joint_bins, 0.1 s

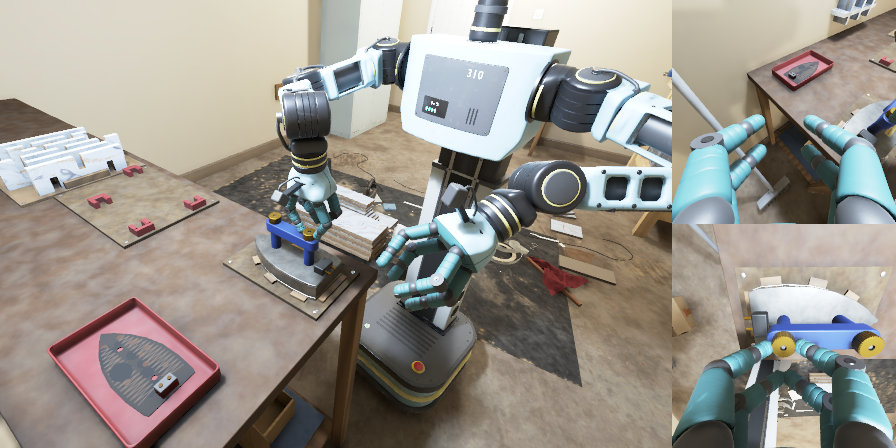R joints 78 10 -73 68 78 -104 135, 511 -32 124, -12 -3 -99, 19 -98 0, 20, tips 17 -18 131, 19 18 131, -19 6 128, -19 -6 127. L joints 71 73 -79 120 -124 36 -58, 563 200 179, 72 -39 -57, -48 -88 0, 39, tips 19 28 131, 19 -28 131, -19 -28 131, -19 28 131. Torso joints 698. Base. Camera 866 358 491, -60 -57 -57, -71 70 5

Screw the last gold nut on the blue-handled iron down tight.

128 128 128 127 128 128 128 11 128 129 127 128 125 126 128 126 127 128 130 127 128 128 128 128 128 128 128 90 128 128 128 128 128 128 128 128 128 128 128 128 128 128 128 128
